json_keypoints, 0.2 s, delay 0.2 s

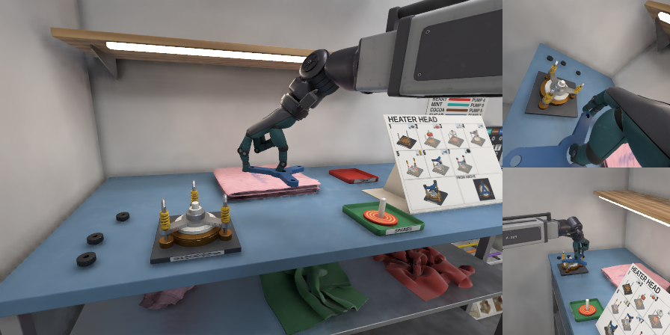R 571 300 150, 1 0 -100, 46 89 0, 60, tips 15 9 122, 24 84 123, 6 84 123, -8 29 65, -16 31 57. Base. Camera 68 422 291, 95 -18 -26, -18 -98 2
{"arm": {"points": [570.5, 300.0, 270.1, 552.9, 264.7, 150.0, 589.9, 335.5, 150.3], "thumb": [14.9, 9.3, 122.3], "index": [23.8, 84.1, 122.9], "middle": [5.7, 84.4, 123.1], "ring": [-7.6, 28.6, 64.8], "little": [-16.4, 30.9, 56.9]}, "base": [0.0, 0.0, 0.000]}

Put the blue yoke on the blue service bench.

{"arm": {"points": [564.7, 226.0, 222.5, 565.0, 194.0, 102.4, 565.1, 258.9, 102.7], "thumb": [16.2, 27.2, 119.9], "index": [22.7, 74.8, 123.0], "middle": [6.0, 73.0, 120.8], "ring": [-7.8, 28.6, 63.5], "little": [-15.8, 31.0, 57.6]}, "base": [0.1, 0.0, 0.000]}
